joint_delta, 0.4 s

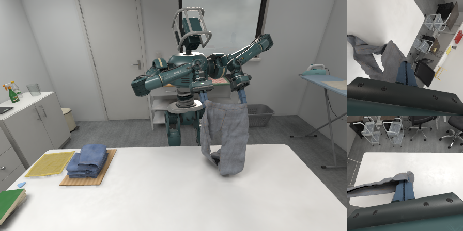R joints 90 31 -74 120 61 -102 -97, 470 -86 444, 60 -1 -80, -3 -100 -1, 2. L joints 130 38 -121 123 76 -64 -4, 479 132 432, 60 -2 -80, 80 -3 60, 2. Torso joints 494. Base. Camera 1175 -458 803, -85 25 -46, 30 95 -4

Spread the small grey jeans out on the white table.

R616486488466565502500499 L568523533486556467447498 T498 B500500500
